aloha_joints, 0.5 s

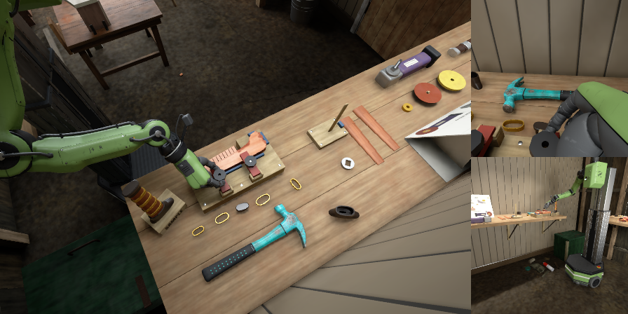R joints -23 53 104 -58 129, 417 -501 926, 56 6 -83, 10 -100 -1, 17, tips 16 25 124, 18 69 125, 7 45 63, -10 43 56. Torso joints 825. Base. Camera 400 -778 1623, 10 42 -90, 97 -25 -1
[-0.406, 0.929, 1.815, -1.004, 2.250, 0.18, 0.016, 0.025, 0.124, 0.018, 0.069, 0.125, 0.007, 0.045, 0.063, -0.010, 0.043, 0.056, 0.825, 0.000, 0.000, 0.000]

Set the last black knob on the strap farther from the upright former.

[-0.287, 0.832, 1.800, -1.211, 2.165, 0.02, 0.019, 0.056, 0.113, 0.020, 0.038, 0.113, 0.007, 0.045, 0.062, -0.010, 0.043, 0.056, 0.825, 0.000, 0.000, 0.000]
